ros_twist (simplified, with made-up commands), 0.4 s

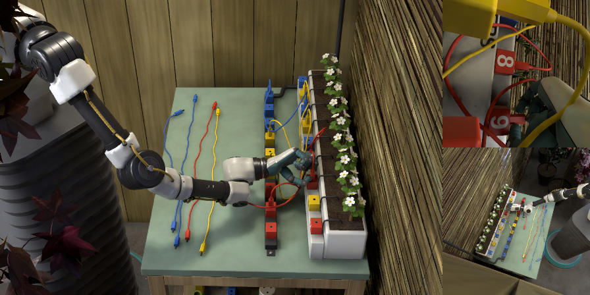R 446 -641 111, 21 -95 -24, 90 9 43, 8, tips 16 30 107, 18 63 107, 7 43 70, -10 40 64, -21 39 57. Base. Camera -593 -1267 1242, 55 52 -65, 66 -75 -4

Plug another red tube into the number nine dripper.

twist: {linear: {x: -0.027, y: 0.114, z: 0.085}, angular: {x: 0.36, y: -0.06, z: -0.07}}
gripper: {position: 0.015}
thumb: {thumb_x: 0.002, thumb_y: 0.000, thumb_z: -0.003}
index: {index_x: -0.002, index_y: 0.006, index_z: 0.000}
middle: {middle_x: 0.000, middle_y: 0.002, middle_z: 0.008}
ring: {ring_x: 0.000, ring_y: 0.000, ring_z: 0.000}
little: {little_x: 0.000, little_y: 0.000, little_z: 0.000}
cmd_vel: {linear: {x: 0.000, y: 0.000}, angular: {z: 0.000}}
